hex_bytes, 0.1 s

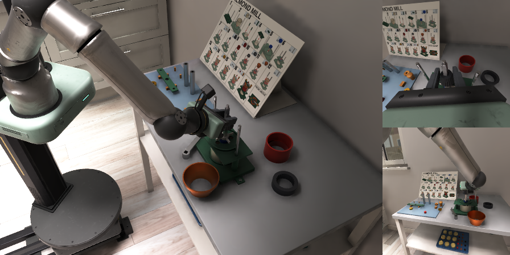R 93 629 669, 65 47 59, 67 1 -75, 31. Camera 806, -1 71 71, 100 1 0

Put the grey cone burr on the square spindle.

783803845800800800FF2
